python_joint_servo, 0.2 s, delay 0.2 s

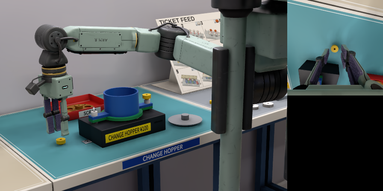R joints -5 96 -82 97 -83 98 -14, 535 420 49, 0 0 -100, 90 44 0, 35. Torso joints 606. Base. Camera -683 594 479, 91 -31 -28, -34 -94 -3
arm.servo_j([-0.084, 1.669, -1.429, 1.695, -1.455, 1.702, -0.238])
arm.gripper.move(0.035)
torso.move(0.606)
base.move(0.000, 0.000, 0.000)

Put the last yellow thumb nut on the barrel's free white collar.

arm.servo_j([-0.077, 1.648, -1.452, 1.713, -1.477, 1.679, -0.227])
